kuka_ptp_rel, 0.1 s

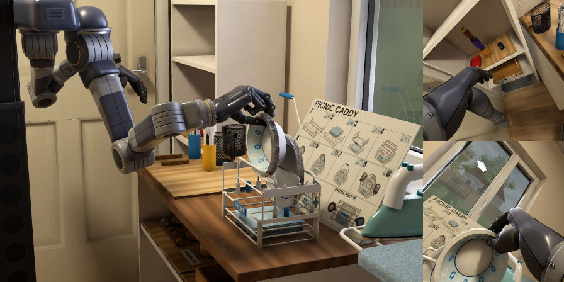R joints 77 37 20 79 81 -83 -68, 314 -675 275, 83 -21 -52, 50 -12 86, 8, tips 15 35 125, 23 58 125, 6 58 126, -10 43 56, -22 42 50. L joints 69 50 -74 131 38 -98 38, 405 220 177, 0 0 -100, -100 0 0, 96, tips 15 12 123, 21 -106 124, 4 -106 125, -13 -107 122, -28 -104 102. Torso joints 560. Base. Camera -526 -1711 530, 54 81 -23, 83 -55 0

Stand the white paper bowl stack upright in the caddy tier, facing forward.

R: PTP_REL {A1 -0.11, A2 -0.84, A3 0.25, A4 -0.80, A5 0.41, A6 0.04, A7 -1.63}
R: GRIP(0.0)
